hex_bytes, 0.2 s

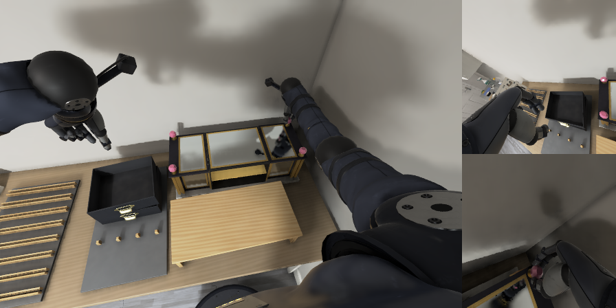R 250 625 680, -8 99 -7, 70 10 71, 19, tips 13 30 124, 25 62 125, 6 65 125, -10 43 56, -22 42 51. L -297 353 315, 0 100 -1, 82 0 -57, 29, tips 15 -25 124, 24 -68 125, 7 -69 125, -10 -40 66, -21 -39 60. Base. Head -25 52. Camera 827, 0 79 62, 100 0 0

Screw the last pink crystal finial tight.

80181280A7FA81187CF4F8047F380D800800800800800800800800800800800800800800800800800800B2C800800800800800800800800800800800800800800800800800800800800
